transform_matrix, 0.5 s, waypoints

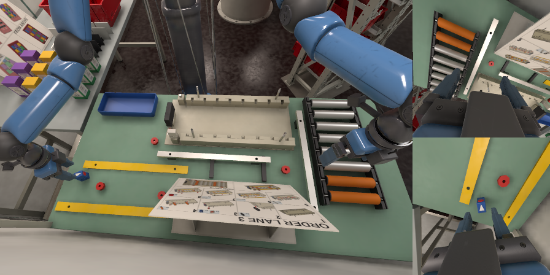R 543 -484 94, 0 0 -100, 95 33 0, 46. L 681 369 251, 0 0 -100, 0 -100 0, 94. Base. Camera 801 23 730, -44 0 -90, 13 99 -6
right matrix: -0.326 0.945 -0.001 0.543 0.945 0.326 -0.003 -0.484 -0.002 -0.002 -1.000 0.094; gripper: 0.046
left matrix: 1.000 0.000 -0.001 0.681 0.000 -1.000 0.000 0.369 -0.001 0.000 -1.000 0.251; gripper: 0.094
base: 0.000 0.000 0.000

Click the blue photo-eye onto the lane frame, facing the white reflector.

right matrix: -0.309 0.951 0.000 0.544 0.951 0.309 -0.004 -0.485 -0.004 -0.001 -1.000 0.035
left matrix: 1.000 0.000 0.000 0.681 0.000 -1.000 0.000 0.369 0.000 0.000 -1.000 0.251
